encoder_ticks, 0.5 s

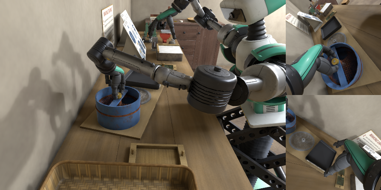R joints 129 55 -74 120 86 -98 64, 474 -151 267, 0 0 -100, 100 0 0, 96, tips 15 -12 123, 24 105 124, 6 106 125, -10 40 67, -22 39 60. L joints 114 47 -91 71 127 -82 -68, 601 205 118, 2 1 -100, 3 100 1, 29, tips 14 -25 124, 24 -69 125, 6 -69 125, -10 -40 66, -22 -39 60. Torso joints 138. Base. Camera 391 866 486, 15 -87 -48, -98 -18 2
3519,2675,1201,3414,3023,936,2772,96,15,-12,123,24,105,124,6,106,125,-10,40,67,-22,39,60,3348,2580,1009,2851,3498,1119,1270,29,14,-25,124,24,-69,125,6,-69,125,-10,-40,66,-22,-39,60,138,0,0,2048

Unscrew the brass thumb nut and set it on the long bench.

3519,2673,1200,3414,3023,935,2774,96,15,-12,123,23,106,124,6,106,125,-10,41,66,-21,39,59,3334,2326,1004,2488,3488,750,747,29,15,-25,123,24,-69,125,6,-68,125,-10,-40,66,-22,-39,60,138,0,0,2048
